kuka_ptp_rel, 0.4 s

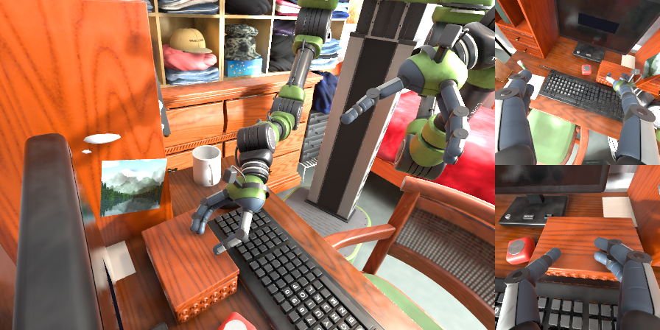R joints -18 42 64 23 -46 89, 866 7 97, 81 -14 -57, -17 -99 1, 50, tips 0 -34 146, 12 33 147, -12 33 147. L joints 12 46 114 55 -107 98, 697 232 352, 78 -5 -62, -6 -100 0, 126, tips 0 75 145, 12 -74 147, -12 -74 147. Torso joints 435. Camera 1116 263 510, -68 -48 -56, -62 79 7

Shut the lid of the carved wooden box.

R: PTP_REL {A1 -0.07, A2 -0.26, A3 -0.09, A4 0.05, A5 0.35, A6 -0.10}
R: GRIP(50.0)
